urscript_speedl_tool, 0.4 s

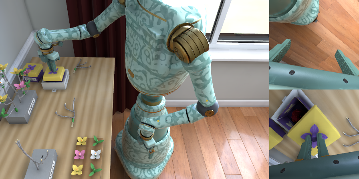R -440 817 989, 1 100 -1, 88 -2 -47, 14. L 102 1061 632, 1 100 1, 46 0 -89, 110. Base. Camera 1752, 3 70 72, 100 -4 0

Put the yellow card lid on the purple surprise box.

speedl(in_tool([0.008, -0.028, 0.000, 0.01, -0.01, 0.00]), a=5) # right
rq_move(228) # right
speedl(in_tool([0.000, 0.000, 0.000, 0.00, 0.00, 0.00]), a=5) # left
rq_move(0) # left
set_base([0.000, 0.000, 0.000])
